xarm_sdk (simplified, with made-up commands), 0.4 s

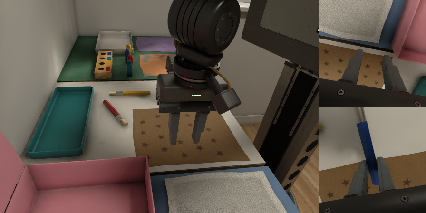R 389 -125 67, -5 -15 -99, -96 27 1, 16. L 554 166 160, 0 0 -100, 96 -29 0, 34. Base. Camera 741 424 441, -37 -73 -57, -91 42 6
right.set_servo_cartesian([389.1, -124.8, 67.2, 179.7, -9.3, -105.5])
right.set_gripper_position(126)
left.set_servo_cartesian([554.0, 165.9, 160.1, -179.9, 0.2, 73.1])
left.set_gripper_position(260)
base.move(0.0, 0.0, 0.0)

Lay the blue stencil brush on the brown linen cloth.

right.set_servo_cartesian([455.9, -32.9, 65.7, 179.8, -8.9, -107.1])
right.set_gripper_position(74)
left.set_servo_cartesian([554.3, 165.8, 159.8, -179.9, 0.3, 73.1])
base.move(0.1, 0.0, 0.0)
